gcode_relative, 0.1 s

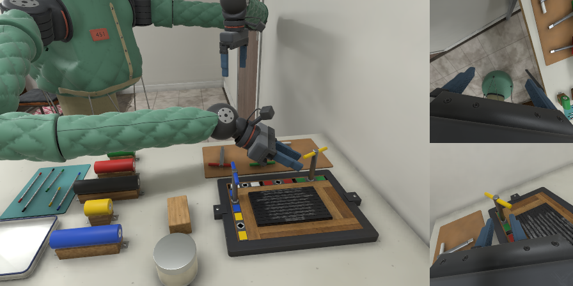R 983 -151 55, 81 35 -47, 40 -92 0, 34. L 672 89 186, 0 0 -100, 0 -100 0, 110. Camera 1119 -696 432, -49 71 -52, 84 55 -4

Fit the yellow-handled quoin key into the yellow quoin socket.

T1 G91 G1 X10.2 Y5.5 Z-6.5
T2 G91 G1 X0.0 Y-0.2 Z0.0
